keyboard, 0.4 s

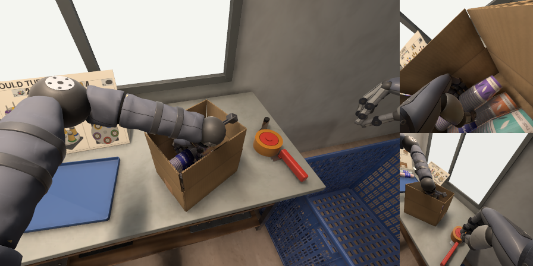R 369 283 315, -32 94 7, -58 -26 77, 0, tips 15 41 124, 21 51 126, 4 49 125, -12 51 122, -28 53 109. L -27 526 416, 0 100 0, 65 0 -76, 45, tips 15 -17 124, 22 -77 126, 4 -77 125, -13 -76 122, -28 -75 109. Base. Head 4 46. Camera 1391, 0 72 70, 100 0 0

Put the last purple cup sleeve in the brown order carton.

L> d1 r2 s1 thumb 0 11 1 index 0 -7 1 middle 0 -3 0 ring 0 -2 1
